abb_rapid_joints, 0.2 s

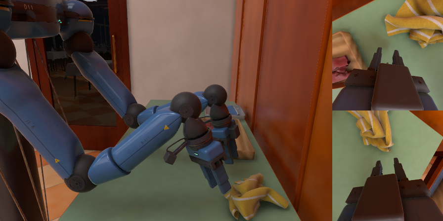R joints -7 25 106 -3 -107 -31, 617 -159 103, 40 0 -92, 55 -80 24, 36. L joints -17 38 78 -5 -100 -13, 674 51 74, 29 1 -96, -46 -87 -15, 34. Torso joints 539. Base. Camera 559 -714 468, -13 95 -29, 99 14 -1
T_ROB_R: MoveAbsJ [-7.1,24.8,105.7,-2.7,-107.1,-31.3], vmax, fine, tool0;
T_ROB_R: g_MoveTo 35.5;
T_ROB_L: MoveAbsJ [-17.4,38.1,78.2,-5.4,-100.0,-13.4], vmax, fine, tool0;
T_ROB_L: g_MoveTo 33.6;
Set_torso [539.2];
Set_base [0.0,0.0,0.0];

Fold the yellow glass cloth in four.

T_ROB_R: MoveAbsJ [-6.8,24.7,105.6,-2.6,-107.3,-23.4], vmax, fine, tool0;
T_ROB_L: MoveAbsJ [-17.9,39.7,73.9,-5.0,-98.6,-5.3], vmax, fine, tool0;
Set_base [0.0,0.2,0.0];
